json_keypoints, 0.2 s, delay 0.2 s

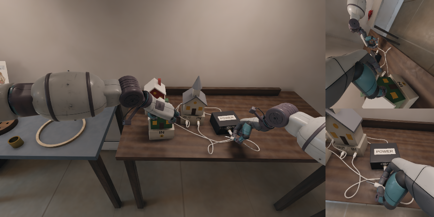R 606 -407 72, -21 47 -86, 89 -28 -37, 0, tips 25 43 133, 27 69 136, 9 56 79. L 656 -46 200, 52 -4 -85, 18 98 7, 51, tips 21 -23 153, 29 -94 154, 6 -94 154. Base. Camera 135 -7 702, 76 -6 -64, -8 -100 0
{"right": {"points": [630.4, -463.8, 174.7, 596.7, -404.0, 75.8, 614.4, -409.7, 68.3], "thumb": [24.8, 43.0, 133.0], "index": [27.2, 68.9, 135.8], "middle": [8.8, 55.6, 78.9]}, "left": {"points": [593.2, -41.6, 302.4, 661.9, -11.0, 202.4, 649.4, -80.8, 197.7], "thumb": [21.4, -22.5, 153.0], "index": [29.5, -94.4, 154.4], "middle": [5.7, -93.7, 154.2]}, "base": [0.0, 0.0, 0.000]}

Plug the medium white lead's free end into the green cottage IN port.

{"right": {"points": [622.7, -394.5, 167.3, 605.0, -325.8, 70.0, 619.9, -336.3, 61.9], "thumb": [27.3, 62.4, 123.0], "index": [31.8, 49.7, 123.6], "middle": [8.8, 55.6, 78.8]}, "left": {"points": [624.3, -42.3, 331.6, 682.7, -11.8, 225.1, 665.3, -81.0, 219.8], "thumb": [21.4, -22.1, 153.0], "index": [29.4, -94.0, 154.5], "middle": [5.7, -93.4, 153.8]}}
